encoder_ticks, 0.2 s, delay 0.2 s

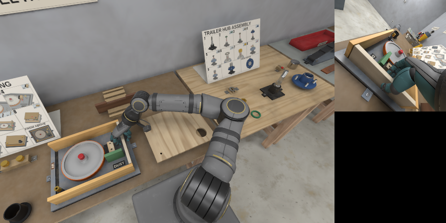R joints 59 85 91 120 -65 56 -36, 393 156 868, 0 0 -100, 1 100 0, 26, tips 13 20 104, 17 58 105, 3 58 105. Torso joints 517. Base. Camera 9 127 1484, 57 -26 -78, -41 -91 0
2719,3015,3081,3409,1313,2690,1643,26,13,20,104,17,58,105,3,58,105,517,0,0,2048

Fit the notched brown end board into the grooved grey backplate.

2735,2925,3129,3409,1296,2639,1852,26,12,20,104,17,58,105,3,59,105,518,0,0,2048
